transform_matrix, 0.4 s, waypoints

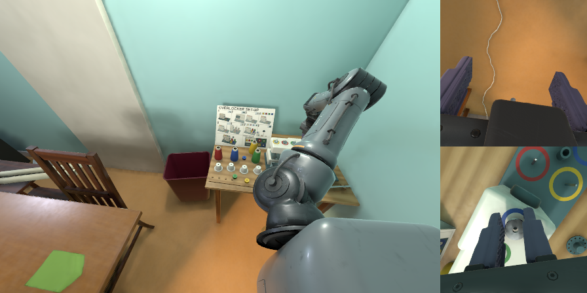R -305 -784 219, -20 -14 -97, -60 80 0, 25. L 463 -7 9, 0 0 -100, 0 -100 0, 94. Base. Head -86 44. Camera 166 -82 798, 5 -72 -69, -100 -7 0
right matrix: -0.775 -0.601 -0.195 -0.305 -0.584 0.799 -0.144 -0.784 0.242 0.003 -0.970 0.219; gripper: 0.025
left matrix: 1.000 0.000 0.000 0.463 0.000 -1.000 0.000 -0.007 0.000 0.000 -1.000 0.009; gripper: 0.094
base: 0.000 0.000 0.000
head: -1.501 0.765

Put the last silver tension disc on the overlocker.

right matrix: -0.775 -0.601 -0.195 -0.304 -0.584 0.799 -0.144 -0.783 0.242 0.003 -0.970 0.212; gripper: 0.000
